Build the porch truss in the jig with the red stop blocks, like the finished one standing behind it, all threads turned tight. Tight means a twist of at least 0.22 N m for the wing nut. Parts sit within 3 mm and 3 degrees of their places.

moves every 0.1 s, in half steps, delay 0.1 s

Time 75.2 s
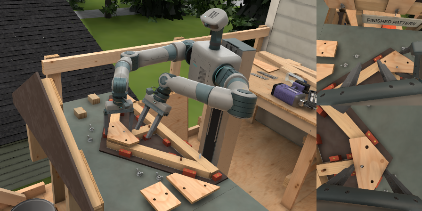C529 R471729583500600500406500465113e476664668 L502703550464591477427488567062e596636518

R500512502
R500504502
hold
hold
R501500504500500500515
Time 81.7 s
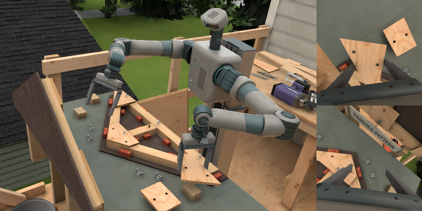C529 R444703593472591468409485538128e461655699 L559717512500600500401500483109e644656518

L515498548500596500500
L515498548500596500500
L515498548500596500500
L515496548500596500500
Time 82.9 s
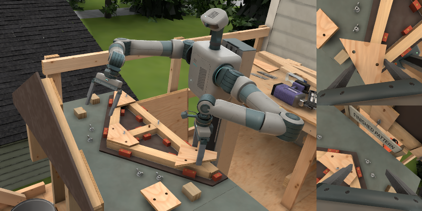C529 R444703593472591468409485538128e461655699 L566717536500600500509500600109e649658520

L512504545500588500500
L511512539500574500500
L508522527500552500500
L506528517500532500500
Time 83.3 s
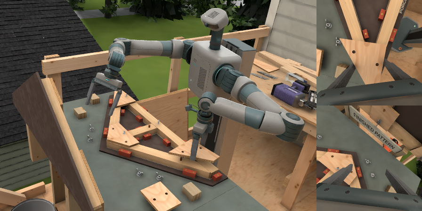C529 R444703593472591468409485538128e461655699 L568719543500600500553500585109e650659520

L503520510
L503510506
hold
L500498502500500500500
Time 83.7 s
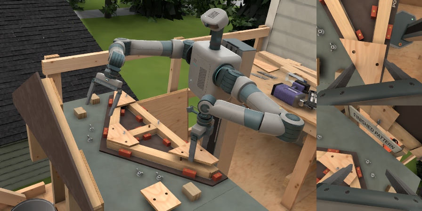C529 R444703593472591468409485538128e461655699 L568722544500600500559500581109e650659520

hold
L500498502
L500504502500502500500
L500512502
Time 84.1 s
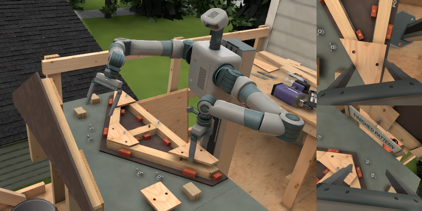C529 R444703593472591468409485538128e461655699 L568723544500600500559500581109e650659520

L500518502
L500522502
L500522502
L500522502
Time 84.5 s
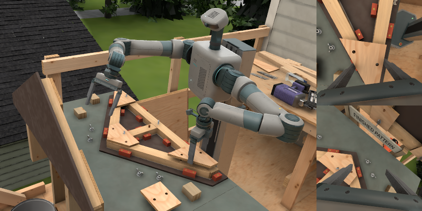C529 R444703593472591468409485538128e461655699 L568727543500600500559500581109e650660520

L500522502
L503522504
hold
L500504502
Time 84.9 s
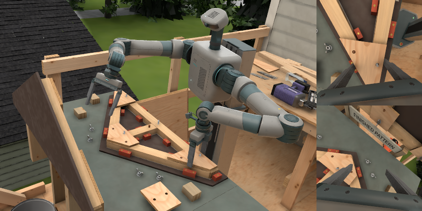C529 R444703593472591468409485538128e461655699 L568731543500600500559500581109e650660520

hold
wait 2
L500498502500500500517
hold
hold
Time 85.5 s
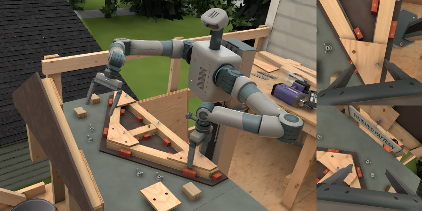C529 R444703593472591468409485538128e461655699 L568731543500600500559500581125e650660520

L503498504
hold
hold
hold
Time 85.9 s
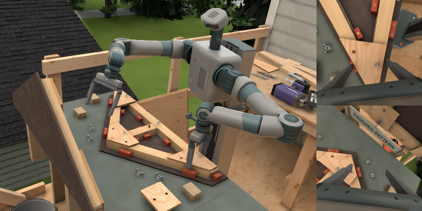C529 R444703593472591468409485538128e461655699 L568731543500600500559500581126e650660520

L498468500
L493436493496502501500
L477416465487504506500
L459416437475508510492
L441434407468512515500
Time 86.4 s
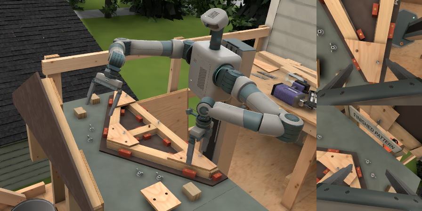C529 R444703593472591468409485538128e461655699 L567723541499600498560502580126e649659520

L431452393466514519500
L425470385474514520500
L424478385483514521500
L424488387497516519500
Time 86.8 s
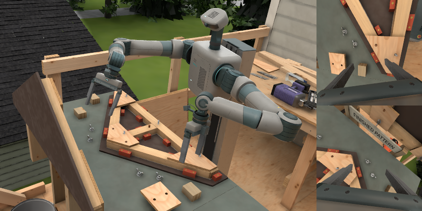C529 R444703593472591468409485538128e461655699 L554713521487597480565524572118e645658519

L422496390508518517500
L423504394522520515500e458492490
L425510399532520514500e442488488
L434514414540518509500
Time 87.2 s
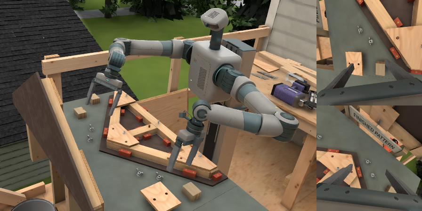C529 R444703593472591468409485538128e461654699 L540713502476597490570524567118e639657517

L443516427543516506500
L451518436543514504500
L456528446539514503500
L461536453535512501500
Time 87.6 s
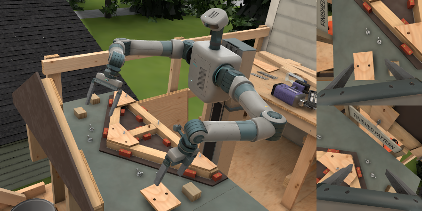C529 R444703593472591468409485538128e461655699 L530716489474595518576509564118e622656514

L474540469524508501500
L486540484514504500500
L495526495
L502512500
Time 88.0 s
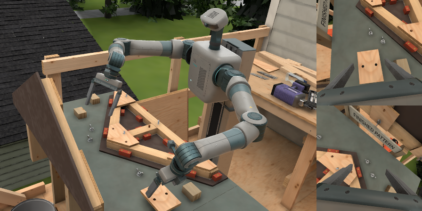C529 R444703593472591468409485538128e461655699 L525723483475591533580500560118e610659514

hold
hold
L500498502500500500500
hold
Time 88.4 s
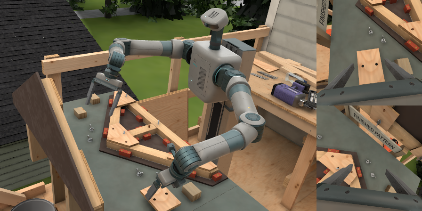C529 R444703593472591468409485538128e461655699 L526724483475591533580500560118e609659514

hold
L501514504
L501530504
L501540504
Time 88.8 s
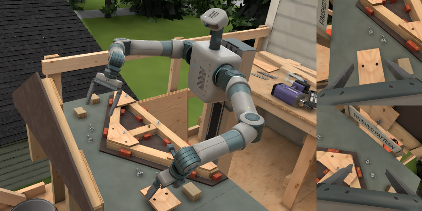C529 R444703593472591468409485538128e461655699 L525725483475591533580500560118e609659514

L501534504
L503520504
hold
hold
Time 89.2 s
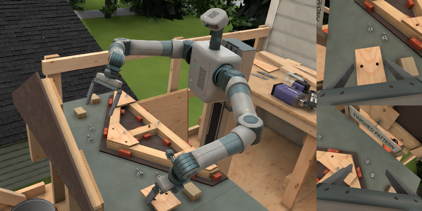C529 R444703593472591468409485538128e461655699 L525732483475591533580500560118e609662514

L501498504500500500460
L501498504500500500460
L500498502500500500460
L500498502500500500490
